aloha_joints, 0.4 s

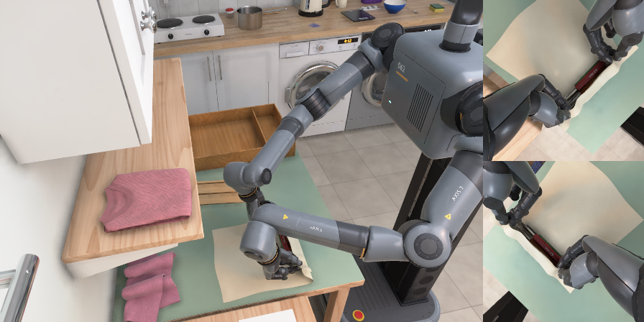R joints 55 7 -53 55 69 -94 41, 491 54 873, -85 -1 -53, 51 22 -83, 0, tips 17 44 120, 25 58 124, 6 56 123, -14 42 56. L joints 33 32 -32 78 62 -107 24, 485 210 872, -85 -2 -53, -52 20 83, 0, tips 17 -38 123, 24 -51 125, 6 -49 125, -14 -42 56. Torso joints 737. Base. Camera 681 720 1699, -9 -76 -64, -99 16 -5
[0.580, 0.560, -0.556, 1.356, 1.081, -1.863, 0.427, 0.00, 0.017, -0.038, 0.123, 0.024, -0.051, 0.125, 0.006, -0.049, 0.125, -0.014, -0.042, 0.056, 0.963, 0.114, -0.931, 0.967, 1.208, -1.646, 0.716, 0.00, 0.017, 0.044, 0.120, 0.025, 0.058, 0.124, 0.006, 0.056, 0.123, -0.014, 0.042, 0.056, 0.737, 0.000, 0.000, 0.000]

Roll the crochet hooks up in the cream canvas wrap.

[0.642, 0.575, -0.622, 1.290, 1.128, -1.820, 0.420, 0.01, 0.020, -0.064, 0.112, 0.023, -0.035, 0.118, 0.006, -0.037, 0.118, -0.013, -0.042, 0.057, 1.009, 0.074, -0.933, 0.848, 1.221, -1.624, 0.661, 0.00, 0.020, 0.060, 0.113, 0.023, 0.045, 0.119, 0.006, 0.048, 0.119, -0.013, 0.042, 0.056, 0.736, 0.000, 0.000, 0.000]
